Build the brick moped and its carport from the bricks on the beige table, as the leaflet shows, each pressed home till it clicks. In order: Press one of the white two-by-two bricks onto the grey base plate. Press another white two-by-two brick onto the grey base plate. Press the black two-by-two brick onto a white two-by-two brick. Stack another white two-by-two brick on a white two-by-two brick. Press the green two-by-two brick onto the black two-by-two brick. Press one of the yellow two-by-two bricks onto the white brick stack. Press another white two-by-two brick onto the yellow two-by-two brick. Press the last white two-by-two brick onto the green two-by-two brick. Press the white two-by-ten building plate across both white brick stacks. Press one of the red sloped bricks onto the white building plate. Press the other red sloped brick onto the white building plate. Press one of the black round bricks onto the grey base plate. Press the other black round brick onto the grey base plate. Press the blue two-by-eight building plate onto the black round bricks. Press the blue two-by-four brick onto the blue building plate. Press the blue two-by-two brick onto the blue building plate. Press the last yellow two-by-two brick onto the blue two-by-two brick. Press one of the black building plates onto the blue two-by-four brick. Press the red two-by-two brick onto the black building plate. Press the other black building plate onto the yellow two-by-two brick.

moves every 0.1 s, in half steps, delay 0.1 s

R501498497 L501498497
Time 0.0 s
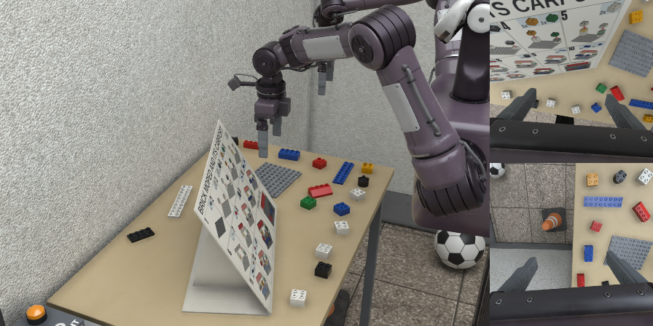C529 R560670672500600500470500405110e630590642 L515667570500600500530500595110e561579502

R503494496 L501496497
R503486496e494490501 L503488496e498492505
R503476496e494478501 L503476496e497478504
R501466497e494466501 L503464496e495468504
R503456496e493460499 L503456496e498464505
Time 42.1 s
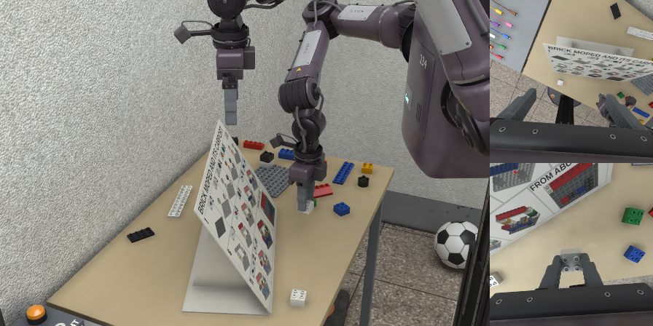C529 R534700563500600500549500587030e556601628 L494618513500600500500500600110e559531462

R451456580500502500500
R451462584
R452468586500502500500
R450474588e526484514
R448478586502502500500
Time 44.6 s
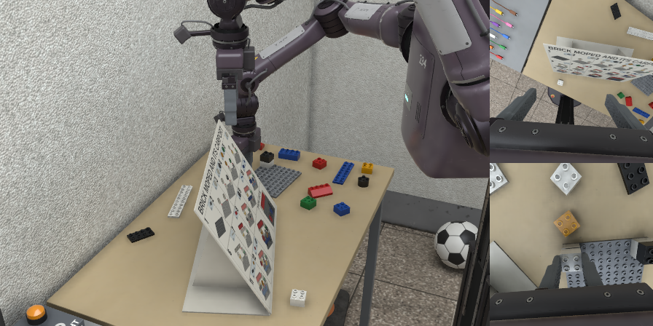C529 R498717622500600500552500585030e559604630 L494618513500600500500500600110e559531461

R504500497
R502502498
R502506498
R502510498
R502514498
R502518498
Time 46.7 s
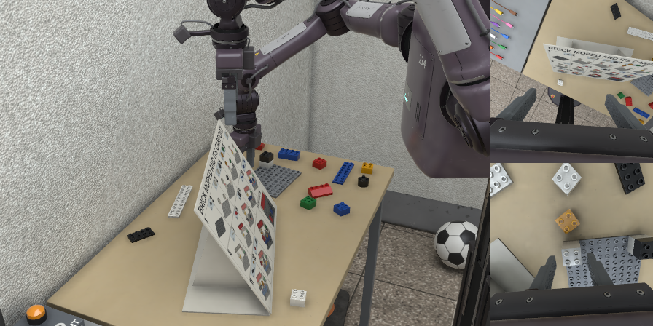C529 R500712621500600500553500585048e563602632 L494618513500600500500500600110e559531461

R570474456500510500500
R585484445500512500500
R591494443500512500500
R593502442500512500500
R593510442500512498500
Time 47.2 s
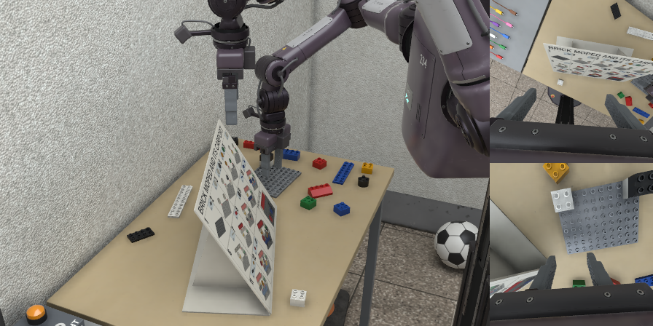C529 R523708607499600500561500579048e578600638 L494618513500600500500500600110e559531462

R589514443500512498500
R579522448500510500500
R568528456500508500500
R544530471498506500500
R520526487
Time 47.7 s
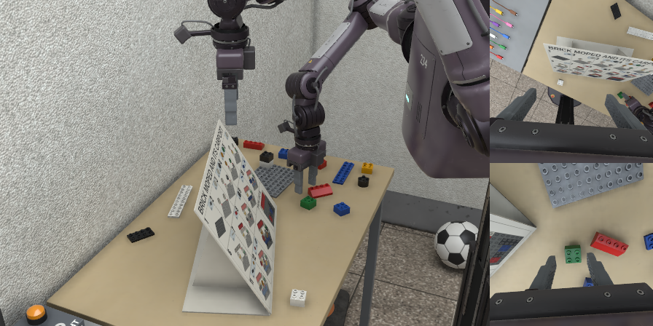C529 R541715595500600500568500573048e583602639 L494618513500600500500500600110e559531462

R507516495e483498496
Re490498497
hold
R504498499
hold
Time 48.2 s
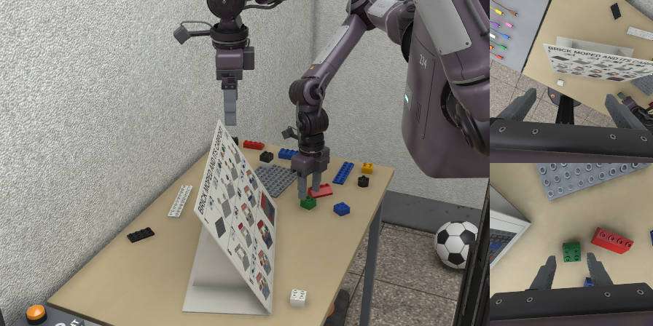C529 R542717594500600500568500573048e582602639 L494618513500600500500500600110e559531462

hold
R500514500
R500530500
R502532500
R502526500
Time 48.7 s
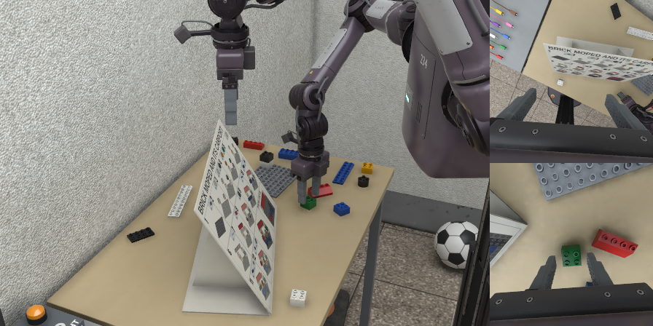C529 R542722595500600500568500573048e579603638 L494618513500600500500500600110e559531462

R502514498
hold
hold
R504498499502502500460
R502498500502502500460
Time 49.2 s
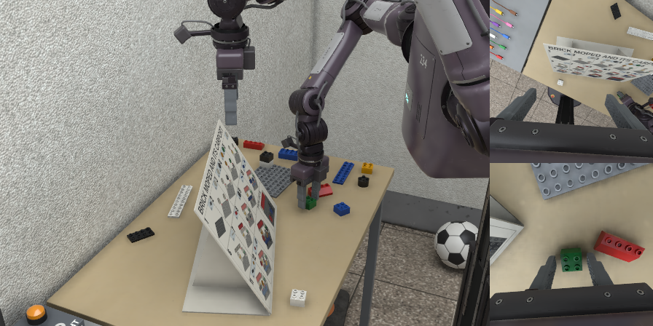C529 R542724595500600500569500573048e578604638 L494618513500600500500500600110e559531462

R502498498500500500460
R502498498500500500460
R502498498500500500469
hold
R502496500
R499482504
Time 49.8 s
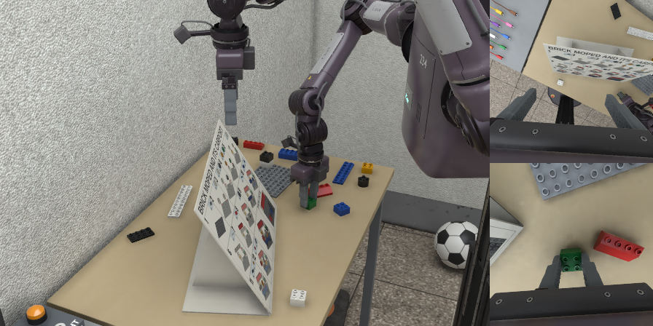C529 R542724594500600500569500573030e578604638 L494618513500600500500500600110e559531462

R494466513500498500500
R483458537500494500500
R472456561500492500500
R464460576500492500500
R459466583500492500500
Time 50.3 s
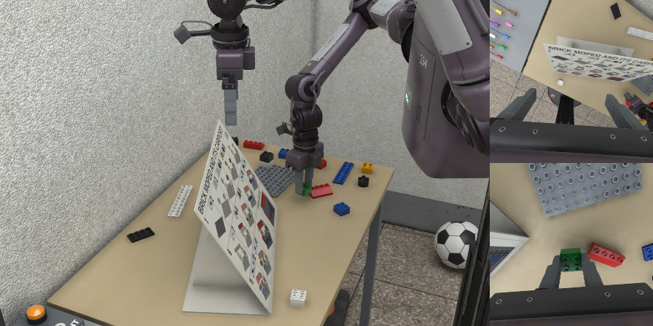C529 R537715605500600500565500576030e586600640 L494618513500600500500500600110e559531462

R460470585500492500500
R460472585502490500500
R458476585502490500500
R458480585500490500500
R458484585500490502500
